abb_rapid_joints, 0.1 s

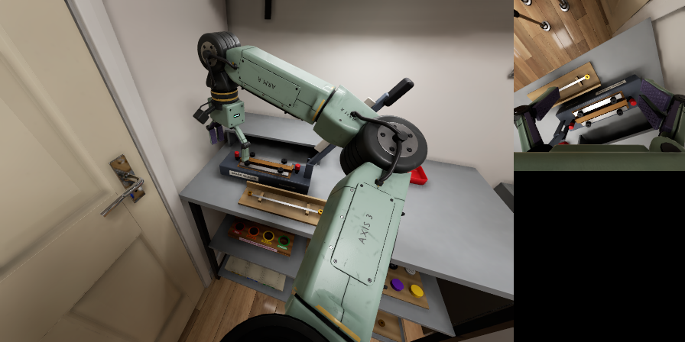R joints 27 112 -71 92 -67 106 -74, 671 193 200, 0 0 -100, 56 83 0, 120. Torso joints 618. Base. Head 13 40. Camera 239 18 507, 75 17 -64, 22 -98 0
MoveAbsJ [27.3,111.6,-71.1,92.3,-66.6,106.4,-73.8], vmax, fine, tool0;
g_MoveTo 120.0;
Set_torso [617.7];
Set_base [0.0,0.0,0.0];
Set_head [12.5,40.0];

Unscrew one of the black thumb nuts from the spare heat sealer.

MoveAbsJ [27.7,114.0,-74.9,90.6,-65.0,103.6,-51.6], vmax, fine, tool0;
g_MoveTo 80.0;
